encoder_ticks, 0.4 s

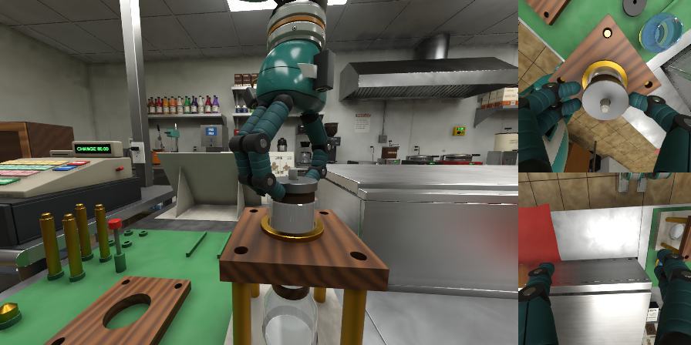R joints 104 89 -62 107 116 -109 -43, 377 -321 360, 0 0 -100, 0 100 0, 126, tips 0 -75 146, 12 74 147, -12 74 147. L joints 115 37 -83 97 -70 84 36, 401 -14 231, -1 0 -100, 70 -71 -1, 55, tips 0 36 135, 12 -36 136, -12 -36 136. Torso joints 480. Base. Head 5 7. Camera 200 8 276, 99 8 -13, 8 -100 0
3226,3057,1342,3260,3367,809,1561,126,0,-75,146,12,74,147,-12,74,147,3353,2474,1106,3148,1251,3005,2460,55,0,36,135,12,-36,136,-12,-36,136,480,0,0,2048,2102,2133

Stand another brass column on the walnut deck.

3226,3057,1342,3260,3367,809,1561,126,0,-75,146,12,74,147,-12,74,147,3375,2480,1125,3131,1276,3034,2450,55,0,37,135,12,-36,136,-12,-36,136,480,0,0,2048,2102,2133
